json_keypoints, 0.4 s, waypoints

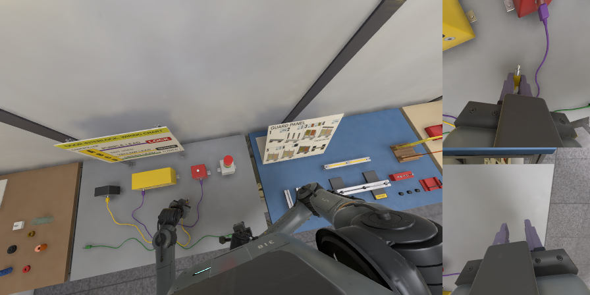R 20 -74 894, 1 -23 -97, -100 -3 0, 36. L 238 182 884, 17 -15 -97, -65 -76 0, 14. Base. Camera 209 -17 1760, 30 -10 -95, -33 -94 0
{"right": {"points": [19.0, -46.3, 1011.1, 47.6, -72.8, 894.2, -8.3, -74.5, 894.3]}, "left": {"points": [216.9, 199.9, 1000.7, 226.6, 169.5, 883.8, 248.6, 195.4, 883.8]}, "base": [0.0, 0.0, 0.000]}

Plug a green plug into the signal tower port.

{"right": {"points": [-4.8, 23.5, 971.4, 15.2, -10.3, 854.6, -39.0, 3.7, 854.7]}, "left": {"points": [287.0, 309.9, 991.4, 310.1, 292.6, 874.5, 316.3, 311.7, 874.6]}}
